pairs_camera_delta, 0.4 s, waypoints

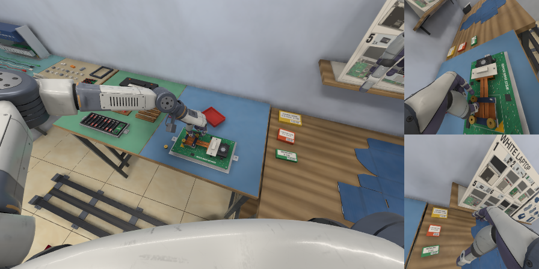R 416 -140 360, 0 59 81, 73 -55 40, 96, tips 15 -12 123, 21 106 124, 4 106 125, -13 107 122, -28 104 102. L -20 1 636, 0 58 81, -99 11 -8, 10, tips 15 -29 124, 15 -65 126, 6 -44 74, -10 -40 66, -21 -39 60. Base. Head -5 54. Camera 575, 0 -59 -81

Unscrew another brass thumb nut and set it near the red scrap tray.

R: position x=+0 y=+0 z=+1 | L: position x=-2 y=+0 z=+1 rotation rx=-0.1 ry=+26.6 rz=+37.6 grip=-1 thumb thumb_x=-1 thumb_y=+0 thumb_z=+0 index index_x=+0 index_y=+0 index_z=+0 middle middle_x=+0 middle_y=+1 middle_z=+0 ring ring_x=+0 ring_y=+0 ring_z=+0 little little_x=+0 little_y=+0 little_z=+0 | base forward=+0 left=+0 turn_left=+0.0
